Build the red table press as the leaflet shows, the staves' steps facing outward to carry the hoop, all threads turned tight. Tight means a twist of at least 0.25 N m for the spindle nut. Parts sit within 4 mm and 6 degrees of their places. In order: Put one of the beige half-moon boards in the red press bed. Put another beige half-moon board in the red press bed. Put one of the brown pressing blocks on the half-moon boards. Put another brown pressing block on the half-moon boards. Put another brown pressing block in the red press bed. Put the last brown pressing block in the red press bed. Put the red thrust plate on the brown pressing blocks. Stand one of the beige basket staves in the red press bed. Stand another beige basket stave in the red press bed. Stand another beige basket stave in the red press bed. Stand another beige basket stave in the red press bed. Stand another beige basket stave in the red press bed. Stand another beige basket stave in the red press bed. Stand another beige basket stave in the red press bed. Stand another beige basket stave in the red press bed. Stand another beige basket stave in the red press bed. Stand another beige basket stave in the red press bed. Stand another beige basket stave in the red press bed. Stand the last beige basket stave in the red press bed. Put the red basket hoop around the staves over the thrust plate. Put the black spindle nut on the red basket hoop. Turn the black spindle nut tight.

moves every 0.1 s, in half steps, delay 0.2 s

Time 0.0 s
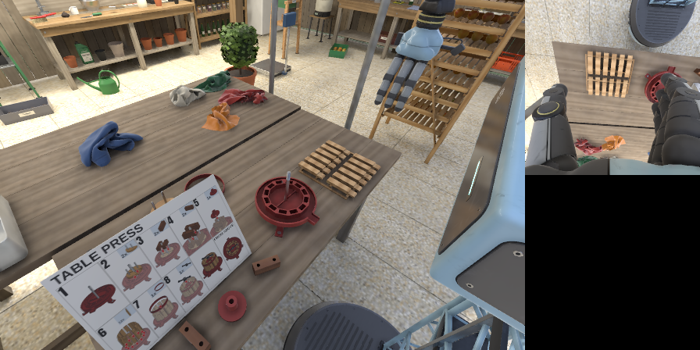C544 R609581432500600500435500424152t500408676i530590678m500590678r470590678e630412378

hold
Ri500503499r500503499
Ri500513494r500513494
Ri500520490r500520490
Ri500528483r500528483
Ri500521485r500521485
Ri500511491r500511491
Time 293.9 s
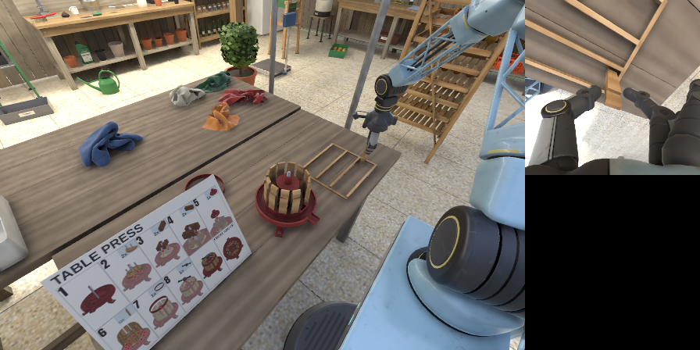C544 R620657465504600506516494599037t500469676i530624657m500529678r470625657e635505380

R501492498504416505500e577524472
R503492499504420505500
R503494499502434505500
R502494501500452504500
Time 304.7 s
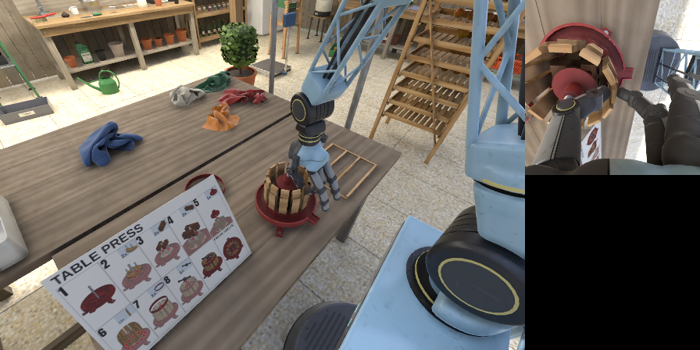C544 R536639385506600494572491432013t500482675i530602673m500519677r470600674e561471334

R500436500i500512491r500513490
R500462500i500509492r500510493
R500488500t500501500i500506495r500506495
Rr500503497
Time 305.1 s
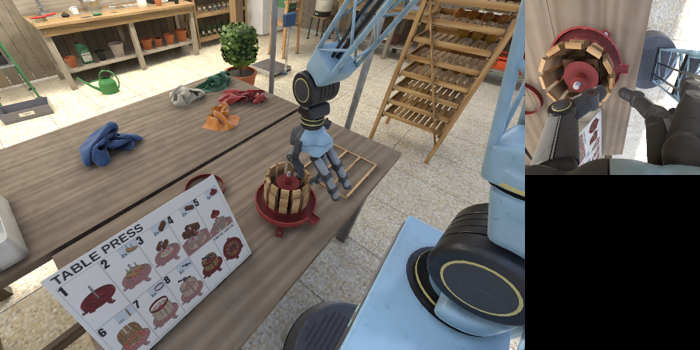C544 R536625384506600494572491432019t500478676i530621660m500520678r470621660e568467325

R500500500
Rt500499500r500505496
Rt500485504i500499500m500515503r500505495
Rt500453505i500497502m500541504r500506495
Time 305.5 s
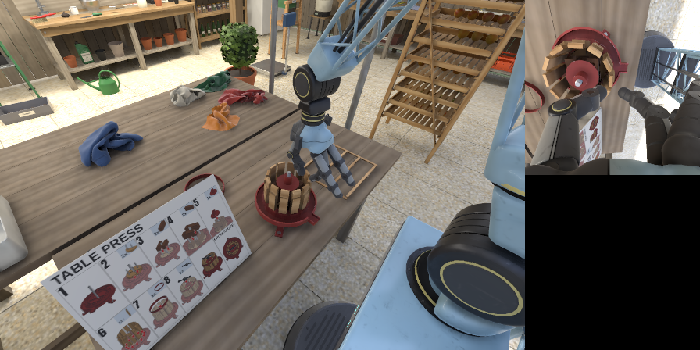C544 R536625384506600494573491432018t500478676i530625657m500520678r470620661e568467324

Rt500428495i500497501m500567496r500500498
Rt500419478i500496501m500578481r500498500
Ri500497501m500551484r500497500
Rt500466480m500533483r500499498
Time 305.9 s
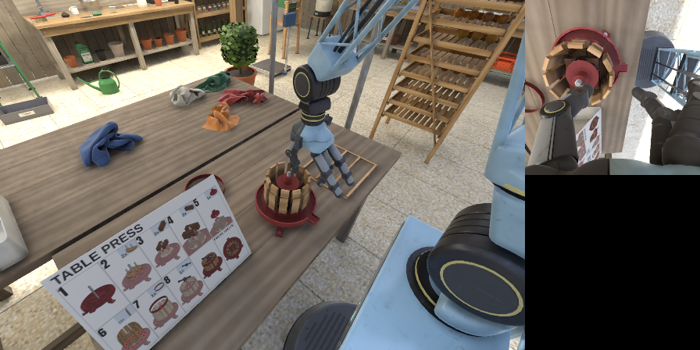C544 R536625384506600494573491432120t500427680i530621659m500571681r470620661e568467324

Rt500485489m500515490r500501496
Rt500494495r500502497
Rt500497498
Rt500497498
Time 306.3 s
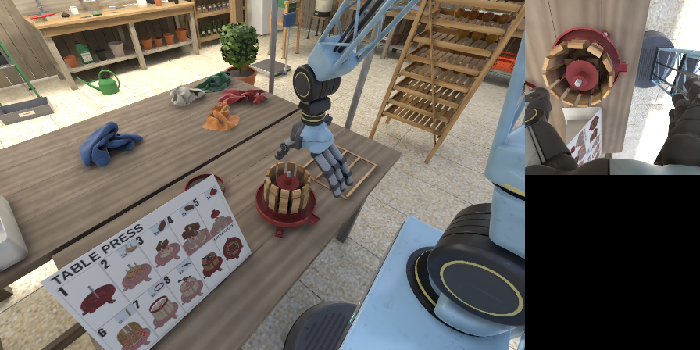C544 R536625385506600494573491432152t500384659i530618660m500616662r470617661e568467324

R497500501t500502502i500498501m500498501r500498501
R483502506500498500500t500506505i500494503m500494503r500494503
R462502515t500509508i500491506m500491506r500491506
R431506528500496500500t500511509i500489507m500489508r500489508
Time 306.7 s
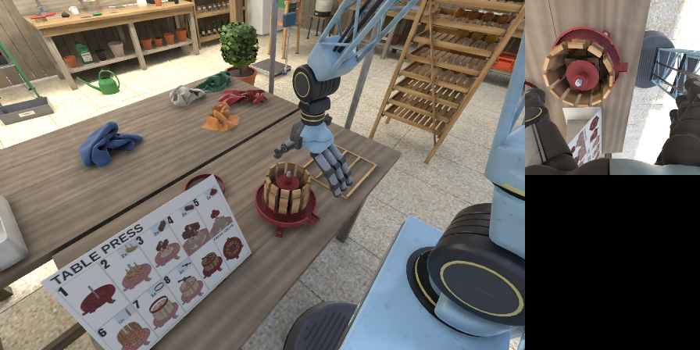C544 R535625385506600494573491432152t500383659i530616661m500615662r470615662e567467325

R402508539502496501500t500512509i500489508m500489508r500489508
R386510544502496501500t500508506i500493505m500494505r500494505
R380512542501494503500t500506504i500495504m500494504r500494504
R379512540501492503500t500502501i500499501m500499501r500498501e436538544
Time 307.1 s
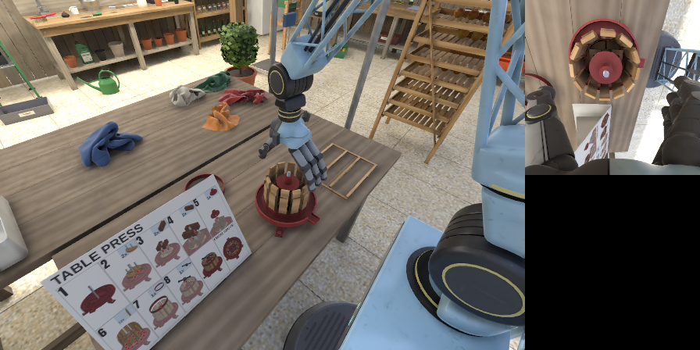C544 R515626393507600494575491434152t500395668i530604670m500603671r470603670e555472332

R377514539502488501500t500506503i500496502m500496502r500496502e437542543
R379518540503486504500t500502501i500498501m500498501r500498501
R379524540503484504500i500498501m500497501
R387538542503482504500t500505503i500496502m500496502r500497502e411560523
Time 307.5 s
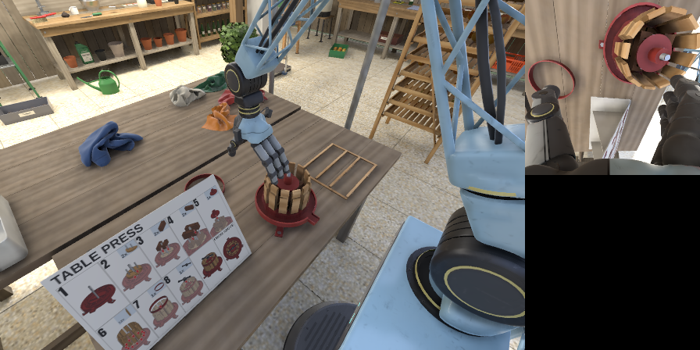C544 R489630401507600495580492441152t500399671i530601672m500600673r470600673e540481342

R395554544503480504500t500510505i500494503m500494503r500494503e401568518
R399568544503474504500t500510505i500494503m500494503e414574530
R405576543503468506500t500496498i500502500m500503499r500503499
R412582542503466506500t500492496
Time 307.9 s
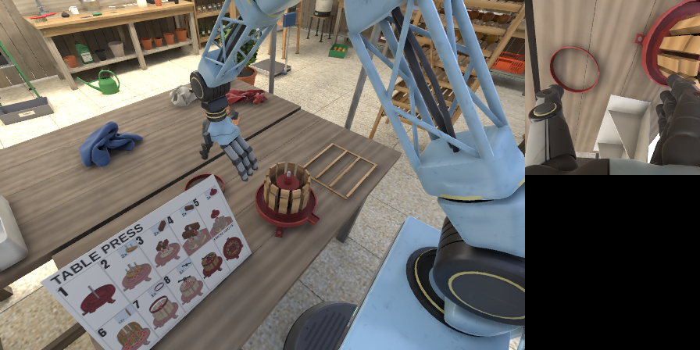C544 R465641410506600497589493454152t500406674i530596674m500594675r470595675e521497348

R417584538503468506500i500504498r500504498
R433584529503474506500i500501499
R453576522503480504500m500501499
R479556513
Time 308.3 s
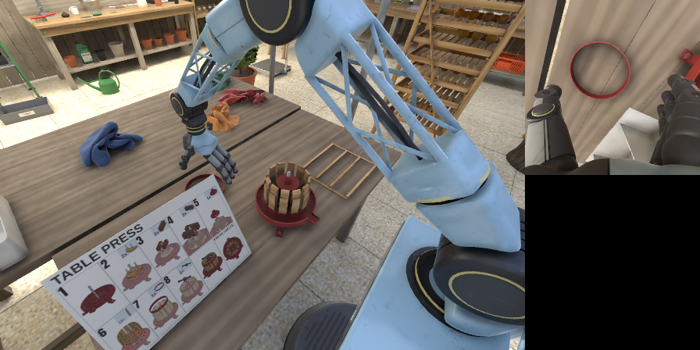C544 R447659418504600498597496476152t500399671i530599673m500599674r470599673e508515358

R495536504
R502518501
R502506501501500503500
hold
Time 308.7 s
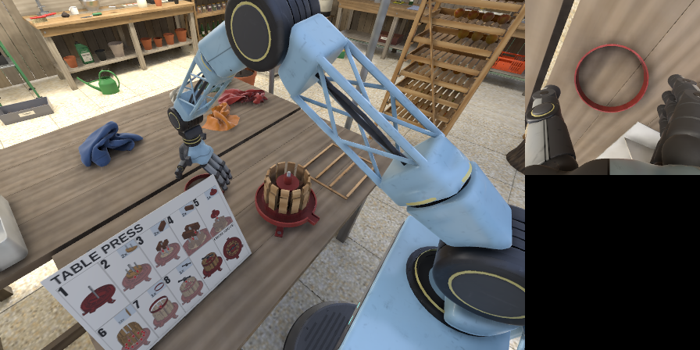C544 R443668419503600499598497480152t500398670i530599673m500599673r470599673e505522361

hold
hold
hold
R500512496
R499524493
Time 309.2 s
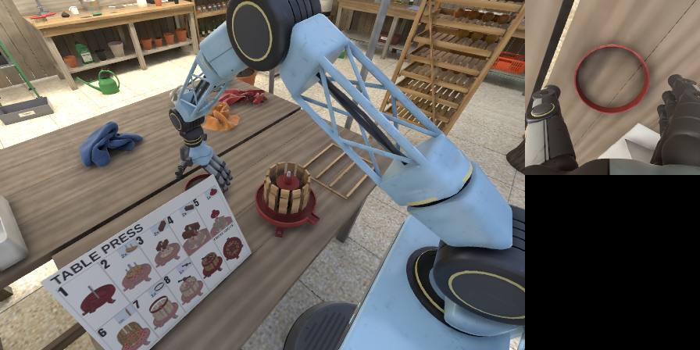C544 R444668419502600499598497480152t500398670i530599673m500599673r470599673e505522361

R498538495e493520508
R501544498e492526514
R503538499e492522509
R500526500e494516506
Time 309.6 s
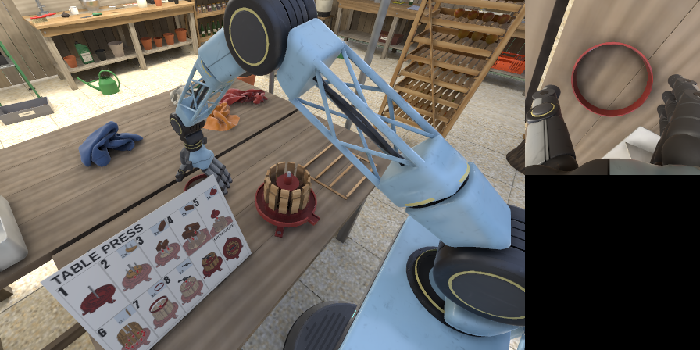C544 R443674418503600499598497480152t500398670i530599673m500599673r470599673e503526363

R500514500
hold
hold
hold
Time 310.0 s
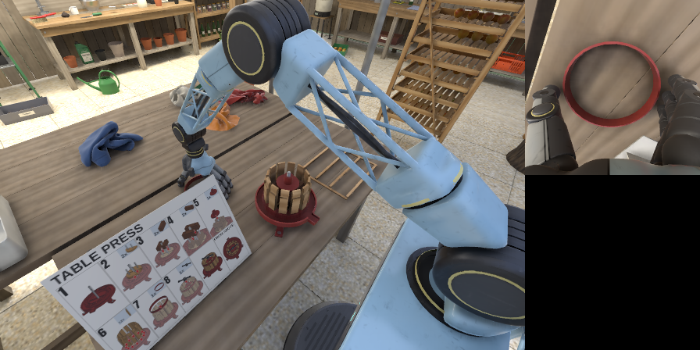C544 R444679418503600499598497480152t500398670i530599673m500599673r470599673e503529363

Rt500502501i500499501m500499501r500498501
Rt500505503i500495503m500496503r500494503
Rt500508505i500492505m500492505r500491505
Rt500510505i500489504m500490504r500489504
Rt500511504i500488503m500489503r500490503
Rt500510502i500497501m500496501r500493501
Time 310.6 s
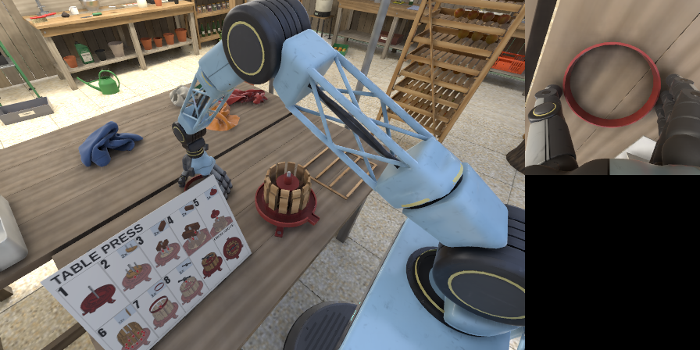C544 R444679418502600499598497480152t500403673i530594676m500594676r470593677e503529363

Rt500501500i500498500m500500501
Rt500497500i500497501m500495502r500499501
Rt500509504i500490503m500486504r500493503
Rt500523508i500485504m500482505r500486504
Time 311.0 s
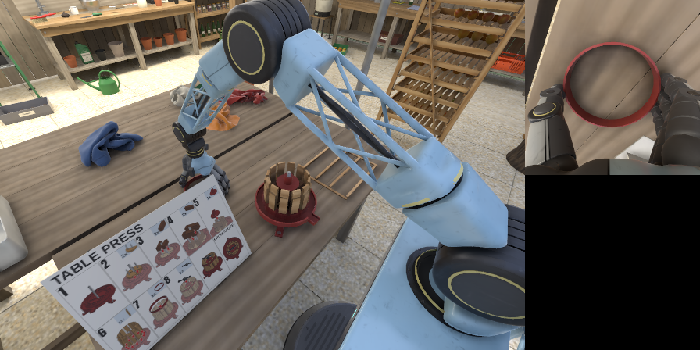C544 R444679418502600499598498480152t500408675i530586678m500591677r470585678e503528363

Rt500528508i500485503m500484504r500485503
Rt500532509i500483502m500480503r500483502
R501498498i500484502r500484502
R501484498t500530509i500485502m500481503r500485502
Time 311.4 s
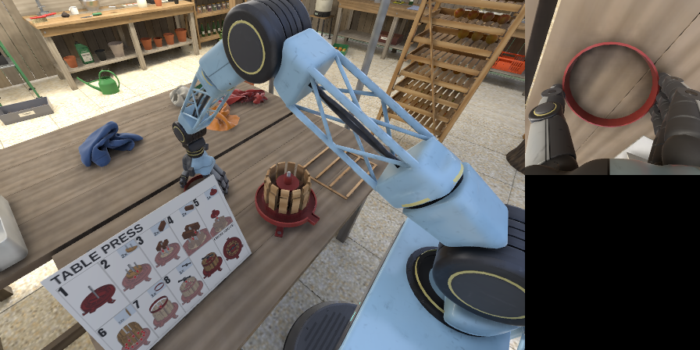C544 R444679419502600499598498480152t500408675i530581680m500586678r470581680e503528363

R505462498t500528508i500487502m500483503r500487502
R524432495t500525508i500489502m500485504r500489502
R545408489t500522508i500490502m500487504r500490502
R563396482t500520507i500491502r500491502
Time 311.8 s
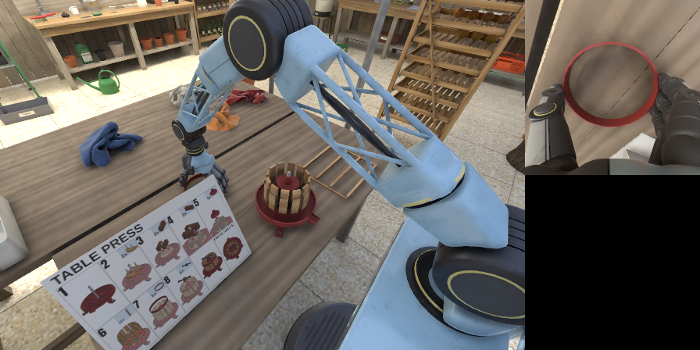C544 R445674418502600499598498480152t500407675i530580679m500586677r470581679e506522361

R575392478t500518506m500488503e569402468
R582394477i500491502r500491502e577404465
R585396475498502499500e578410459
R590402470498504499500t500518506e578416455
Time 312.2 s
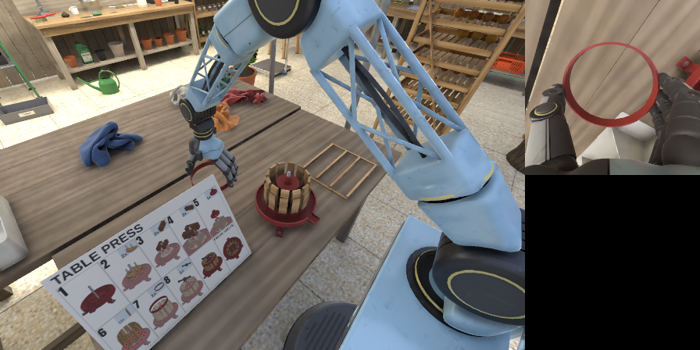C544 R459652414502600500598498480152t500407675i530581678m500586677r470581678e520501354

R595410466e580420451
R606432459499502497500t500516506i500492502m500489503r500492502e580430451
R615452455
R622466454
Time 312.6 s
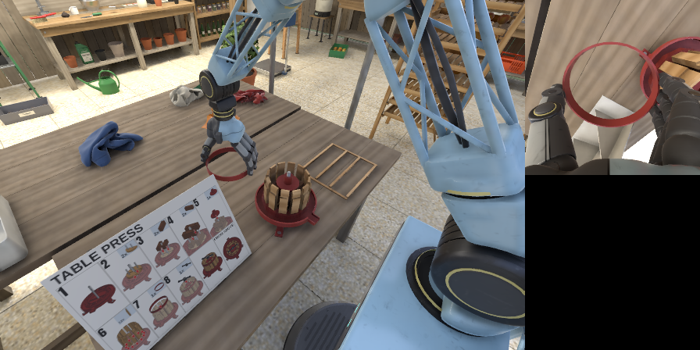C544 R479632407501600500598499478152t500407675i530581678m500586677r470581678e538483343

R626474459498502499500
R628486469
R619498480
R594512488
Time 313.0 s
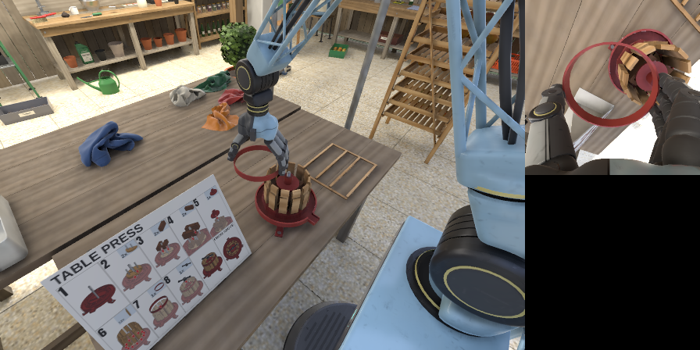C544 R506625398501600500597499477152t500406675i530581678m500586677r470581678e555472333

R563522494
R531528499
R509528500
R500518500
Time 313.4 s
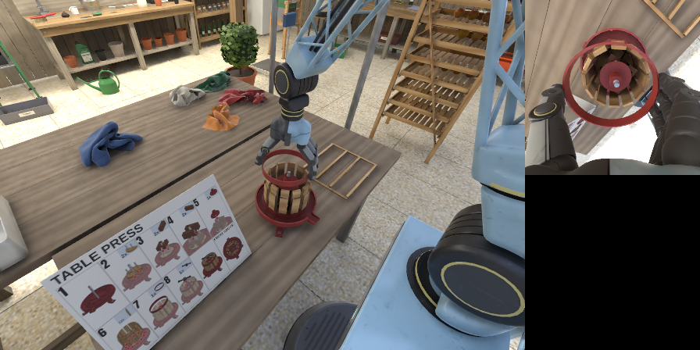C544 R523628396502600500597498477152t500407675i530581678m500586677r470581678e560471333

hold
R500500500
hold
hold
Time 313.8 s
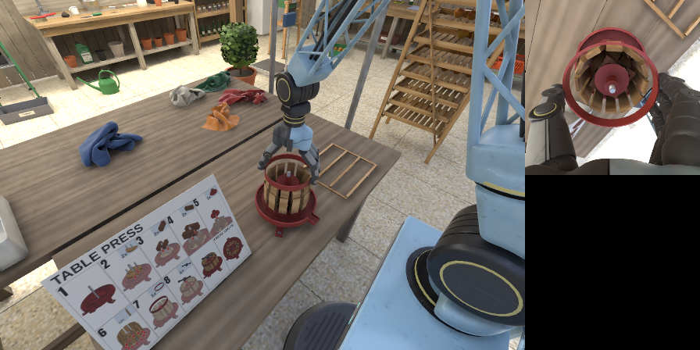C544 R524632396502600499597498477152t500406675i530581678m500586677r470581678e558472334

hold
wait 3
R503498499
R504500497501500503500
R504506497
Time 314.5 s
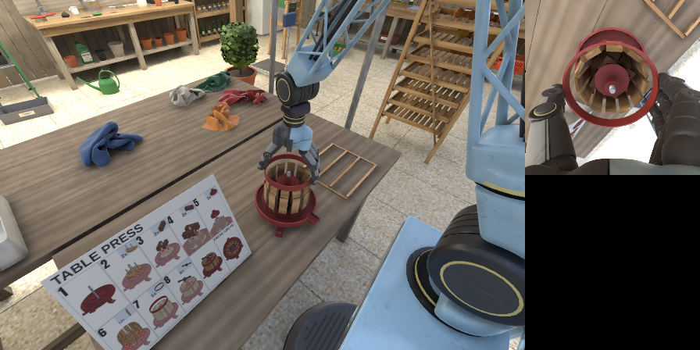C544 R524632396502600500597498477152t500406675i530581678m500586677r470581678e558472334

R501512498502500501500
R500512500
R500508500
R500508500
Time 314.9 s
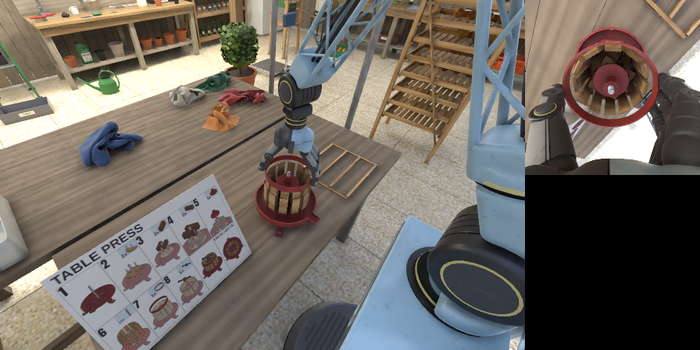C544 R524634396501600500597499477152t500406675i530581678m500586677r470581678e558472335

R500512500
R500514500
R501516498
R501518498
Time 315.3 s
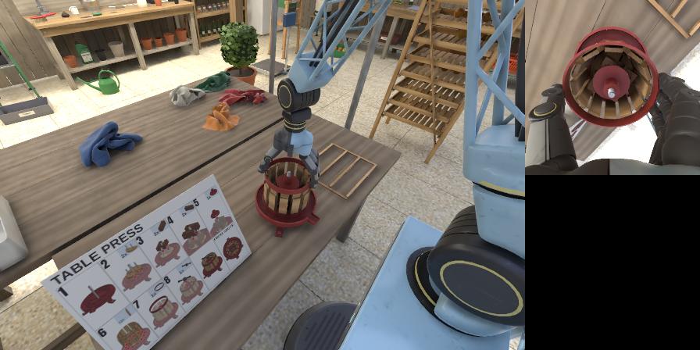C544 R524637396501600500597499477152t500406675i530581678m500586677r470581678e556473337

R500518500
R500514500
R500510500
hold
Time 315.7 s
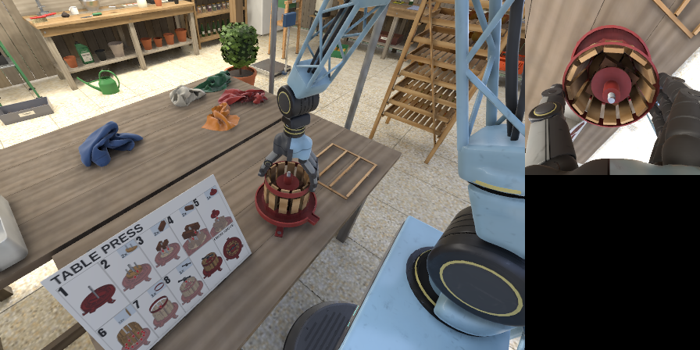C544 R524641396501600500597499477152t500406675i530581678m500586677r470581678e554475340

Rt500515506
hold
hold
Rt500508503i500496501m500495501r500496501
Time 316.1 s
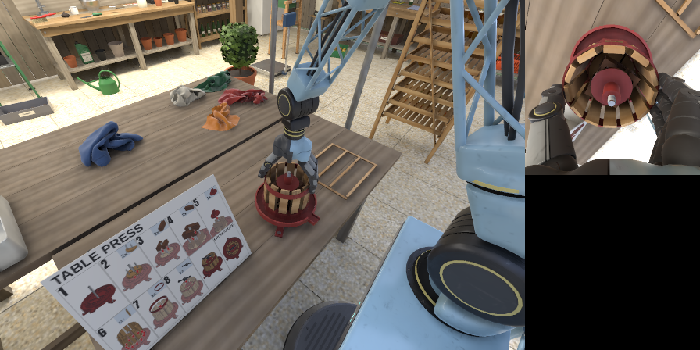C544 R524642396501600500597499477152t500405675i530581678m500587677r470582678e554475340

Rt500501500i500501500m500501500r500501500
Rt500499500
Ri500501500m500501500r500501500
Ri500501500r500501500
R502498501t500500499i500501500m500501500r500501500
R502486501t500496497i500505500m500505500r500505500
R500470500t500492495i500511498m500509498r500511498
R501446498t500495496i500511497m500506498r500510497e534478469
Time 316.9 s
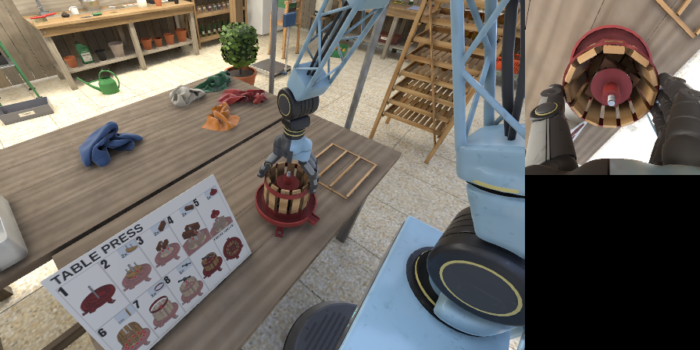C544 R524640396501600500597499477152t500402673i530586678m500592677r470587678e555475339

R501432498t500499499
R502452501t500502501r500503499
R498484499t500503502
Rt500503502
